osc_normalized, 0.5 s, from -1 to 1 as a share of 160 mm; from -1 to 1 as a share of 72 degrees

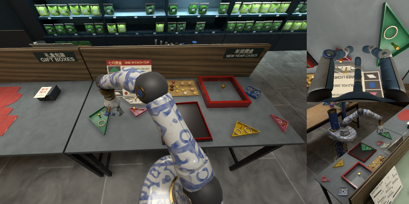R 496 350 107, 3 -2 -100, 61 79 0, 27, tips 0 -22 147, 19 11 147, -19 11 146. Base. Camera 18 148 750, 65 -3 -76, -5 -100 0

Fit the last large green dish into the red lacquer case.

[0.004, 0.138, 0.008, -0.001, -0.004, 0.086, 0.62, 0.000, 0.000, 0.000, 0.000, 0.000, 0.000, 0.000, 0.000, 0.000, 0.000, 0.000, 0.000]
